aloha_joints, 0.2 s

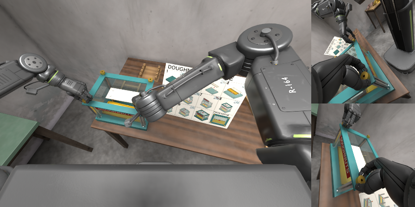R joints 96 12 -111 128 43 -74 99, 362 71 212, 0 0 -100, 87 49 0, 21, tips 13 21 105, 20 54 105, 6 55 106, -9 34 47, -18 34 43. L joints 66 77 -76 99 120 -75 -83, 417 332 212, 0 0 -100, 14 99 0, 20, tips 13 -23 105, 20 -55 105, 5 -58 106, -8 -36 47, -18 -35 43. Torso joints 787. Base. Head 0 58. Camera 123 3 662, 52 0 -85, 0 -100 0
[1.156, 1.344, -1.321, 1.728, 2.098, -1.315, -1.457, 0.25, 0.013, -0.023, 0.105, 0.020, -0.055, 0.105, 0.005, -0.058, 0.106, -0.008, -0.036, 0.047, -0.018, -0.035, 0.043, 1.669, 0.212, -1.934, 2.238, 0.749, -1.284, 1.730, 0.26, 0.013, 0.021, 0.105, 0.020, 0.054, 0.105, 0.006, 0.055, 0.106, -0.009, 0.034, 0.047, -0.018, 0.034, 0.043, 0.787, 0.000, 0.000, 0.000, 0.000, 1.019]

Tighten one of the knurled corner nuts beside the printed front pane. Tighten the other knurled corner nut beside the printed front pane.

[1.102, 1.502, -1.335, 1.919, 1.995, -0.938, -0.985, 0.30, 0.013, -0.022, 0.105, 0.020, -0.058, 0.105, 0.005, -0.061, 0.106, -0.008, -0.036, 0.047, -0.018, -0.035, 0.043, 1.754, 0.322, -2.025, 2.206, 0.802, -0.811, 1.230, 0.31, 0.013, 0.020, 0.105, 0.020, 0.056, 0.105, 0.006, 0.058, 0.106, -0.009, 0.034, 0.048, -0.018, 0.034, 0.043, 0.789, 0.000, 0.000, 0.000, 0.000, 1.018]
